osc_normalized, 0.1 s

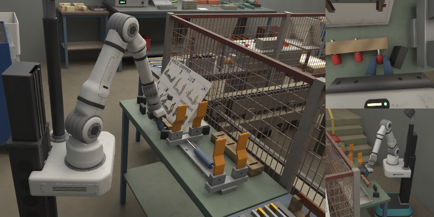R 392 289 851, 31 -4 -95, 37 -91 17, 16. Base. Camera 236 -1028 1657, 10 88 -46, 99 -7 9

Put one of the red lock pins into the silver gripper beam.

[-0.060, -0.032, 0.014, 0.000, 0.000, 0.000, 1.00, 0.000, 0.000, 0.000]
